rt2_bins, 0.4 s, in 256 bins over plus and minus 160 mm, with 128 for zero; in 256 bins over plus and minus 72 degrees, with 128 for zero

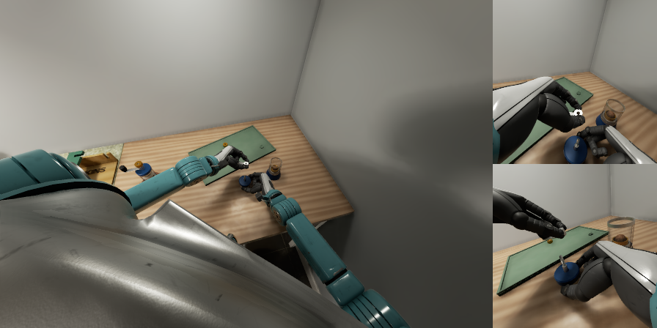R 388 205 15, -14 80 -58, 98 18 0, 21, tips 16 22 124, 16 70 126, 6 45 63. L 415 226 105, 42 -63 -66, -84 -55 -1, 2, tips 14 -35 124, 19 -59 125, 7 -45 63. Base. Head 30 54. Camera 98 37 606, 51 30 -81, 51 -86 0

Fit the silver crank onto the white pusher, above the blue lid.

0 128 128 128 128 128 128 240 128 128 128 128 128 128 128 128 128 106 123 118 128 128 124 255 129 128 127 128 128 128 128 128 128 128 128 128 128 128
